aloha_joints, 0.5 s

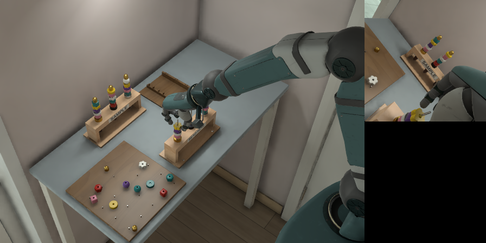R joints -13 16 120 6 -8, 559 127 141, 3 -8 -100, 94 33 0, 17, tips 15 25 124, 15 69 126, 7 44 73. Torso joints 581. Base. Camera -91 673 1090, 51 -44 -74, -64 -76 2
[-0.228, 0.279, 2.102, 0.108, -0.133, 0.17, 0.015, 0.025, 0.124, 0.015, 0.069, 0.126, 0.007, 0.044, 0.073, 0.581, 0.000, 0.000, 0.000]

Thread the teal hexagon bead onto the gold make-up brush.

[-0.275, 0.235, 2.120, 0.139, -0.141, 0.16, 0.015, 0.026, 0.124, 0.015, 0.068, 0.125, 0.006, 0.044, 0.074, 0.581, 0.000, 0.000, 0.000]
